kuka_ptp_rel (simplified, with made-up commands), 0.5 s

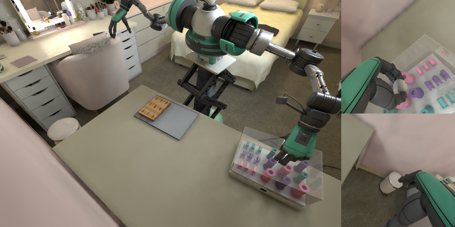R joints -4 63 48 129 74 -98 18, 382 -404 307, 0 0 -100, 100 0 0, 96, tips 15 -12 123, 21 106 124, 4 106 125, -13 107 122, -28 104 102. L joints 124 116 -107 93 82 -70 -5, 327 652 171, -14 -5 -99, -95 -29 15, 19, tips 15 -29 124, 24 -64 125, 6 -61 125, -10 -43 56, -22 -42 50. Torso joints 236. Base. Camera 823 643 719, -42 -54 -73, -78 63 -2

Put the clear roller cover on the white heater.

L: PTP_REL {A1 -0.69, A2 -0.39, A3 -1.42, A4 -0.15, A5 0.01, A6 1.54, A7 -2.37}
L: GRIP(4.5)
